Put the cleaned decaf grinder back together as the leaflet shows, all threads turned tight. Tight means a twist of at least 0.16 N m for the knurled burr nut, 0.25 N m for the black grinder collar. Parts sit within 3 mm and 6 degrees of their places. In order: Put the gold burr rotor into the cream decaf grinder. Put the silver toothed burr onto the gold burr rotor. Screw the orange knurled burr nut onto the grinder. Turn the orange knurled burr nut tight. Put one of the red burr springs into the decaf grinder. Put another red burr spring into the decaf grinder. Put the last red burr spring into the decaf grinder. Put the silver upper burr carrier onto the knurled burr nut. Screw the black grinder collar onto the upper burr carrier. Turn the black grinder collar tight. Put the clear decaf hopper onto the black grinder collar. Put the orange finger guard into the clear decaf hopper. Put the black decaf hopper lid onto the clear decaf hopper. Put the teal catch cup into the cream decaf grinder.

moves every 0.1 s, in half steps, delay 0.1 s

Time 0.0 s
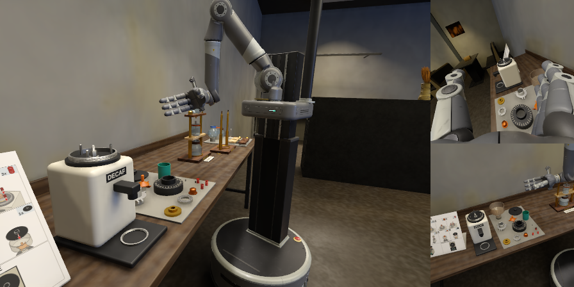C512 R464508487455507411419538544152t500408676i530590678m500590678r470590678e504406535

hold
Ri500503499r500503499
Ri500513494r500513494
Ri500520490r500520490
Ri500528483r500528483
Ri500522485r500522485
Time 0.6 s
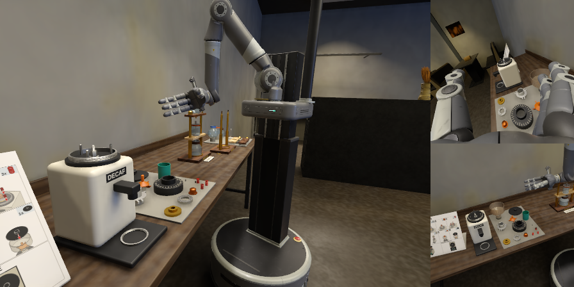C512 R464508487455507411419538544152t500408676i530606671m500590678r470606671e504406535

Ri500512491r500512491
Ri500506495r500506495
Ri500503497r500503497
Rt500501500m500499500
Rt500509500m500491500
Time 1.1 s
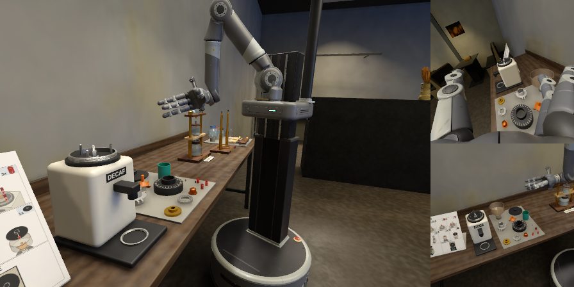C512 R464508487455507411419538544152t500407676i530623659m500590678r470623659e504406535

R500498500t500512500m500488500
Rt500511499m500489499
Rt500509499m500490499
Rt500508500m500489500
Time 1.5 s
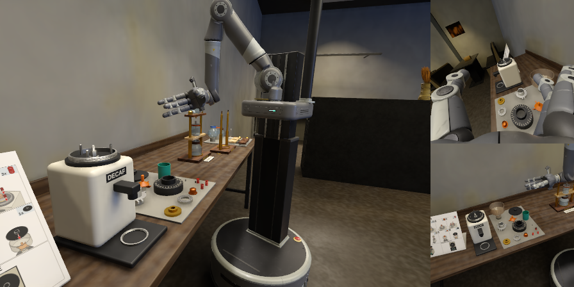C512 R464508487455507411419538544137t500418676i530621660m500578678r470621660e504406535

Rt500507500m500488500
Rt500507500m500488500
R500494500t500507500m500488500
R500482500t500507500m500488500e500482500
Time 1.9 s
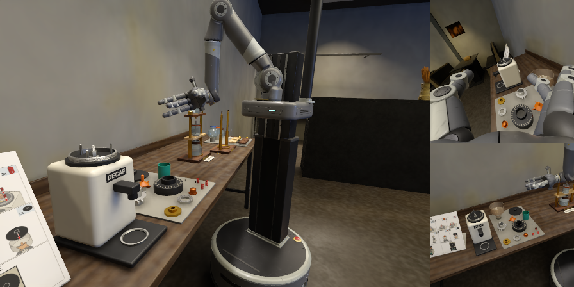C512 R464508487455507411419538544114t500427676i530621660m500564678r470621660e504406535

R502468501t500508499m500488500e497466501
R500456500t500509500m500488500e503456499
R500450500t500509500m500488500e510452497
R500452500t500510500m500488500e509452499
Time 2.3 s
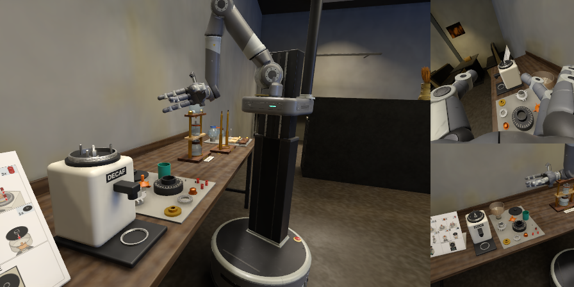C512 R464501487455507411419539544091t500435676i530621660m500550678r470621660e505399535

R500460500t500510500m500488500e502460501
R500464500t500510500m500495500e497464501
R500468500t500509500m500495500e491468501
R500480500t500511500m500496500e484480503
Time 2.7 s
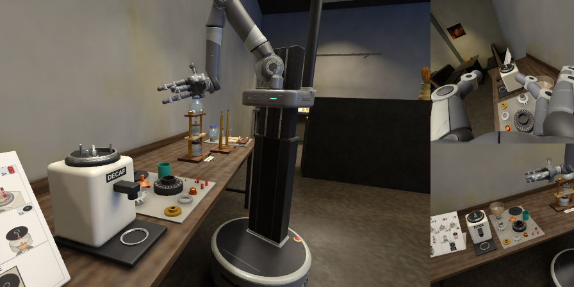C512 R464492486455507411419539544068t500446676i530621660m500537678r470621660e506389535

Rt500512500
Rt500512500
Rt500501500m500498500
Rt500508498i500502498m500486496r500502498
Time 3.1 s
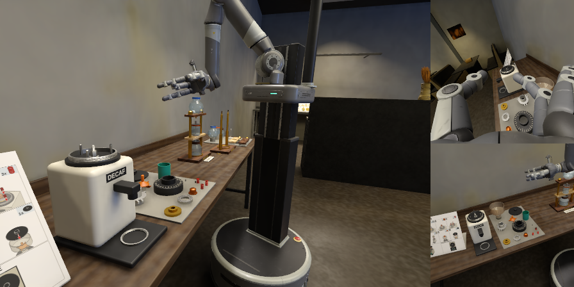C512 R463489487455507411419539544052t500458676i530621660m500534678r470621660e504387535

Rt500505500i500504497m500499500r500504497
Rt500509498i500503498m500492498r500503498 B499500504
Rt500502501i500504496m500507502r500504496 B497500516
B494500532
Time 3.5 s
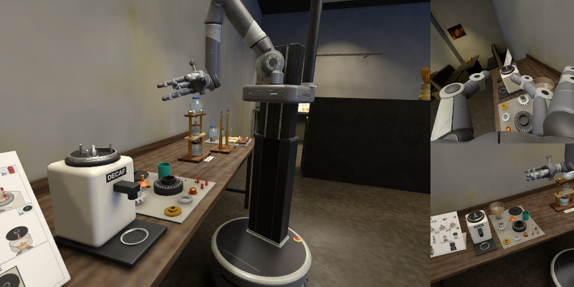C512 R464489486456507411419539543040t500464675i530623659m500528677r470623659e504387535

R503500499t500499501i500502498r500502498 B491500546
Ri500504496r500504496 B488499557
R503498499 B486499566
R503498499 B486499569
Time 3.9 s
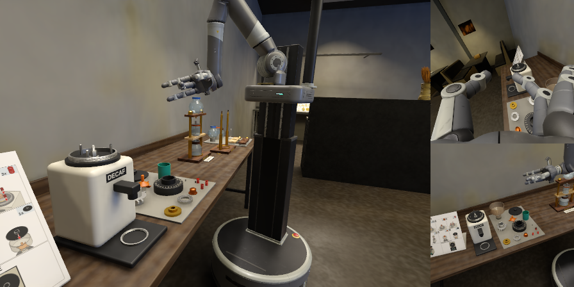C512 R475489475468507406414538532045t500465676i530622659m500532678r470622659e509387529

B486499569
Ri500503498r500503498 B487499566
B488499559
B490499548
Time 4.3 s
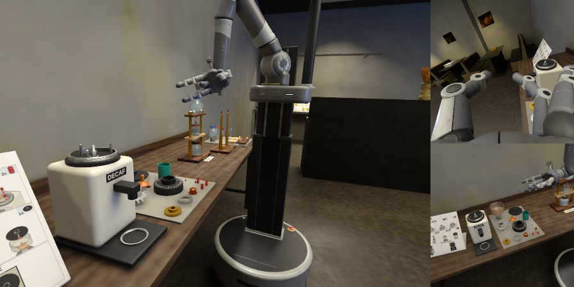C512 R497489460488507401409538513045t500465676i530623659m500533678r470623659e518387520

B493500535
R497500500 B496500521
B500500509
R499500501 B506500507
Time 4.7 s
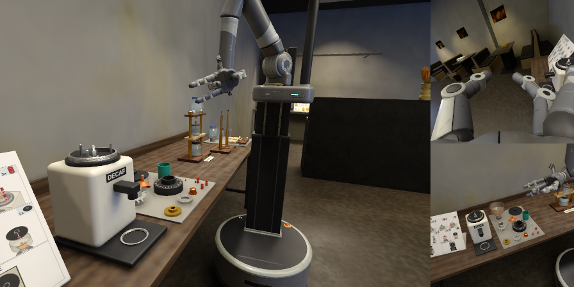C512 R509489455500507400408538503045t500465676i530624657m500533678r470624657e524387517

B515500514
B524500525
B533501534
B540501543
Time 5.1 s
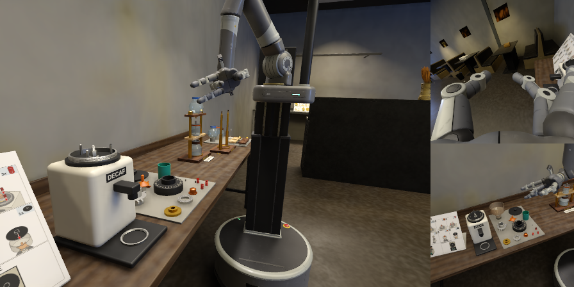C512 R512489447504507400408538499045t500465676i530625657m500533678r470625657e524387509

R502500496 B547502549
B553503556
B558503561
B562504564
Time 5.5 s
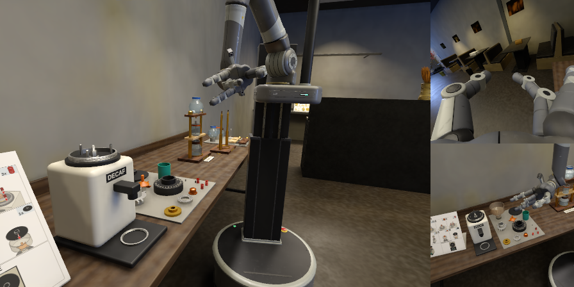C512 R526489417519507402409539485045t500465676i530625657m500533678r470625657e529387480

B566504567
B568504569
B568504570
R503500501 B568505571
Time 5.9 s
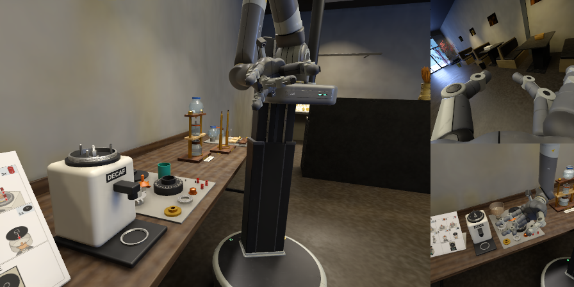C512 R552489380538507408414539467045t500465676i530625657m500533678r470625657e541387443

R502500501 B567505569
B565504565
B561504561
B556504558
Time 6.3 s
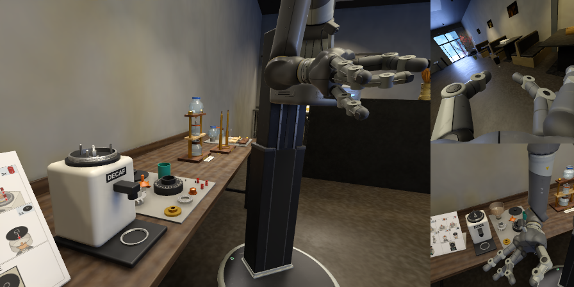C512 R587489348557507418423539449045t500465676i530625657m500533678r470625657e563387407

B550503551
B544502543
B536502537
R496498502 B528502530
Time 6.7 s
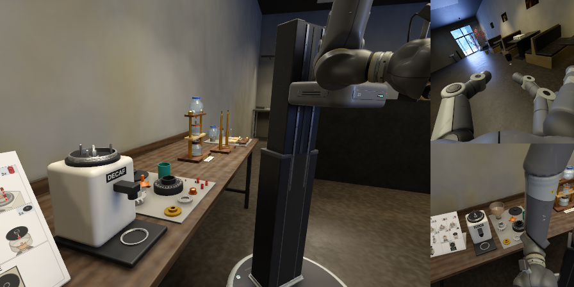C512 R617489330570507429432539437045t500465676i530625657m500533678r470625657e584387384

B520501519
B512501509
R496500502
B500501497
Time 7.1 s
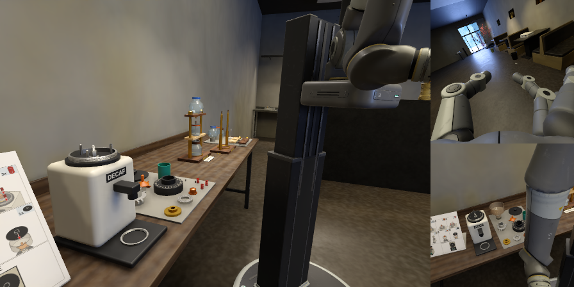C512 R630489323574507433436538433045t500465676i530625657m500533678r470625657e594387376

B500501491
B502501484
B503501476
B504501468
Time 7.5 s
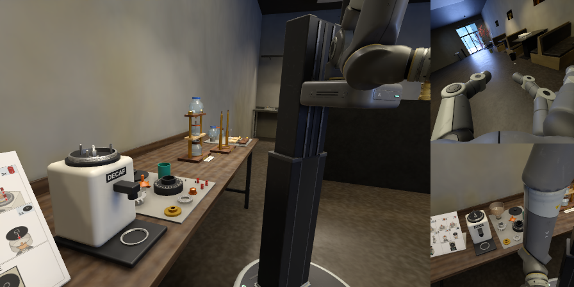C512 R627489323572507431435538435045t500465676i530625657m500533678r470625657e592387375

R498498502 B504501462
R498500500 B505501456
R498500500 B506501450
B506501444
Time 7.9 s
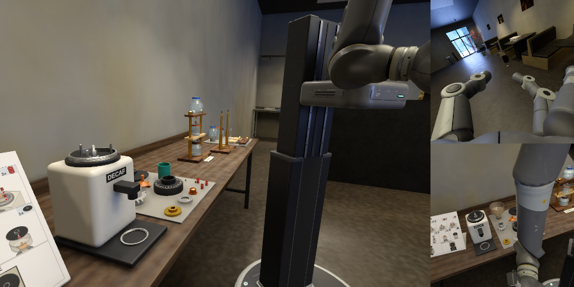C512 R613489319564507424428538443045t500465676i530625657m500533678r470625657e585387375

B507500439
R498500500 B507500435
B508500430
B508500426
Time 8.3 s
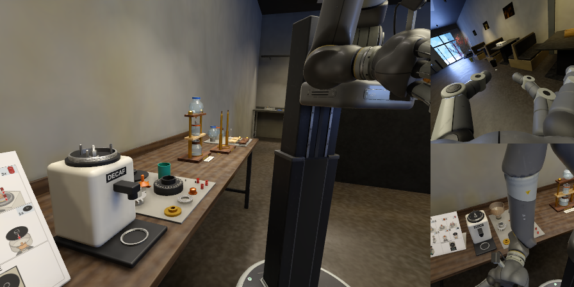C512 R591489316550507414419538456045t500465676i530625657m500533678r470625657e573387377

B509500422
B509500420
B510500417
B510500415
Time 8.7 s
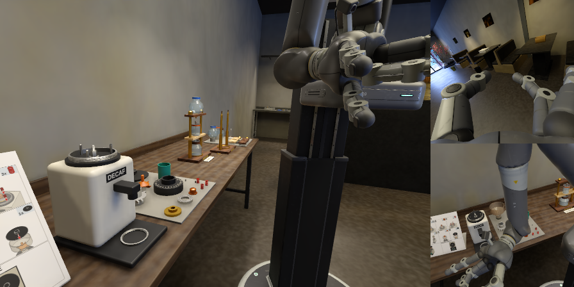C512 R563489318529507405411538476045t500465676i530625657m500533678r470625657e559387381

B510500413
B510500412
B510500412
B510500413
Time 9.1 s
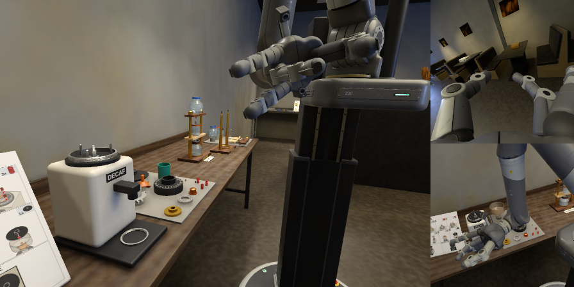C512 R534489328504507400408538499045t500465676i530625657m500533678r470625657e546387390

B510500414
B510500416
B510500418
B509500420
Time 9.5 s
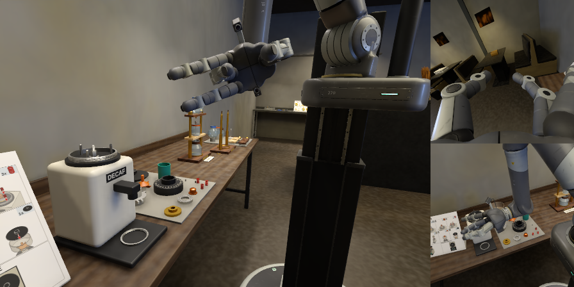C512 R508489345479507402410538522045t500465676i530625657m500533678r470625657e535387402

B509500423
B508500428
B508500432
B508501437
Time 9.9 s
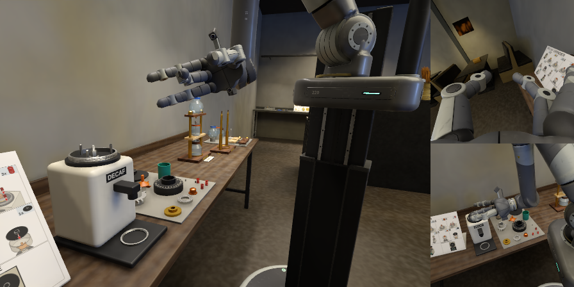C512 R488489365458507410418538541045t500465676i530625657m500533678r470625657e528387415

B507501443
B506501447
B506501454
B505501460
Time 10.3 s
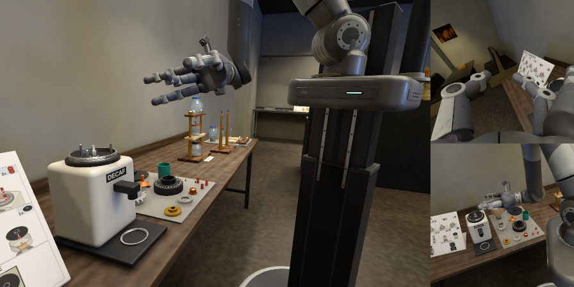C512 R477489383443507418426538555045t500465676i530625657m500533678r470625657e524387425

R500500498 B504501466
B504501474
B503501481
R500500496 B502501487
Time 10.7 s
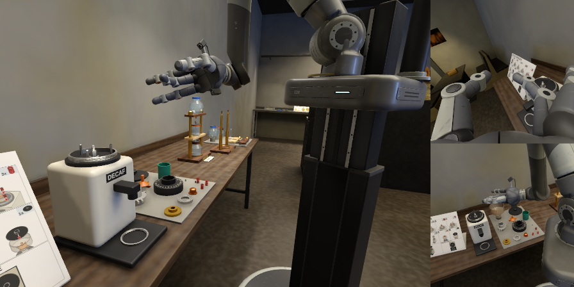C512 R472489395435507425432539562045t500465676i530625657m500533678r470625657e523387432

hold
hold
hold
R498512520502502480500 B500500500
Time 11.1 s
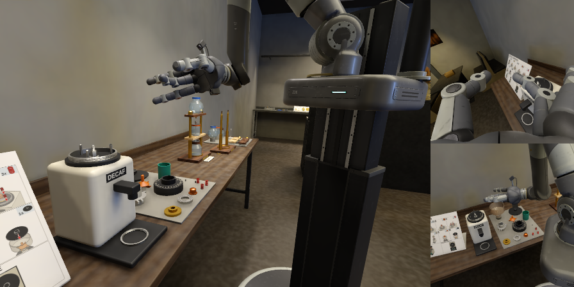C512 R471489397433507426434538564045t500465676i530625657m500533678r470625657e523387433

R496528542502506458500
R496552548503512444500
R492576544505518434500
R491590535508522432500
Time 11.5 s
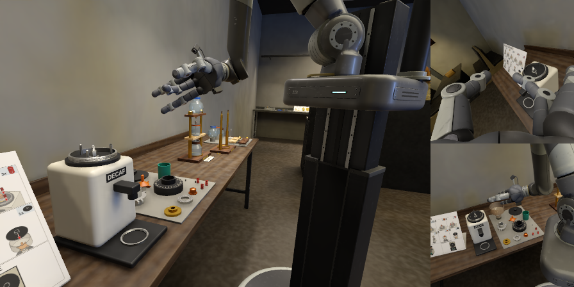C512 R471496404434525429449554567045t500465676i530625657m500533678r470625657e526383429

R494594530510526433500
R496596526512532435500
R496598520513536437500
R495598514513538441500
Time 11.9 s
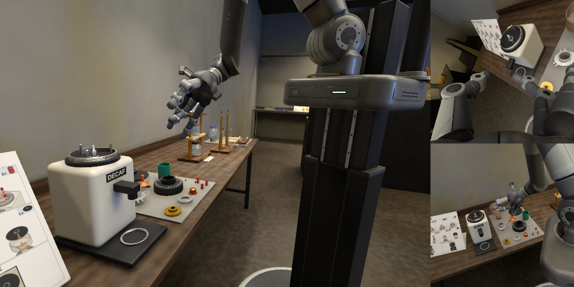C512 R469517412444560443494566575045t500465676i530625657m500533678r470625657e524384418

R495596512515540445500
R495592508518540451500
R496586506520540457500
R496580502519538461500
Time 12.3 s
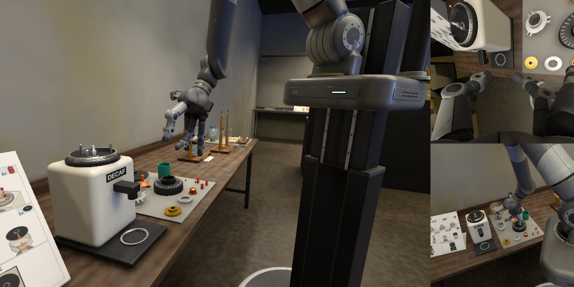C512 R469539415461585464541551575045t500465676i530625657m500533678r470625657e518391403

R498572500519534467500
R498566500516532471500
R498564498516532473500
R498564498520534476500e485570414
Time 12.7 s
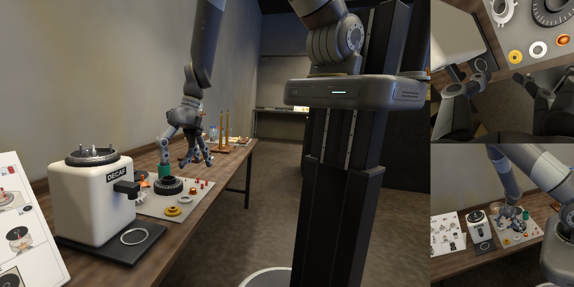C512 R468555416478596483571528565045t500465676i530625657m500533678r470625657e512402390

R498564498520534478500e491594389
R498566498520532480500e495602397
R498574500515524485500
R498580502511514493500
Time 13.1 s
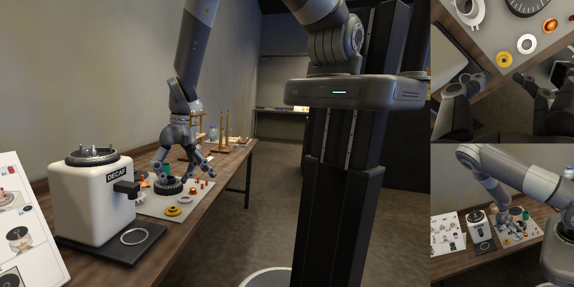C512 R468570416493600501588505548045t500465676i530625657m500533678r470625657e509421371

R500554500
R502520498502502500500
R502500500
hold
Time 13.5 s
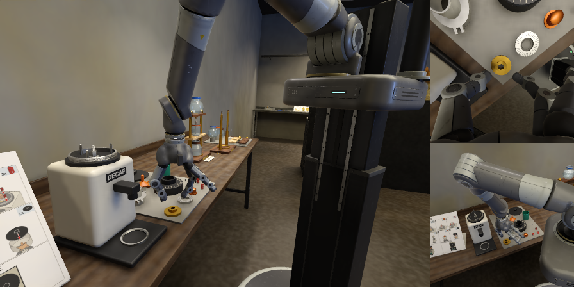C512 R468582416497600506591500542045t500465676i530625657m500533678r470625657e506433366

hold
hold
hold
hold
hold
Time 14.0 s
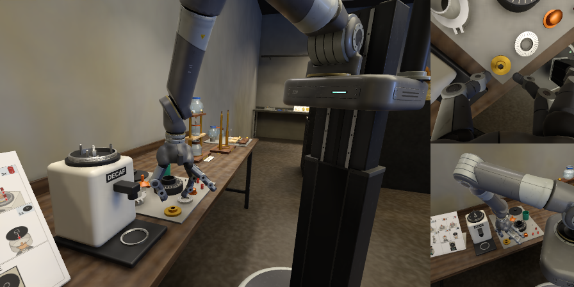C512 R468581416497600506591500542045t500465676i530625657m500533678r470625657e506432366

R498518504
R496534506
R496540506
R498538504
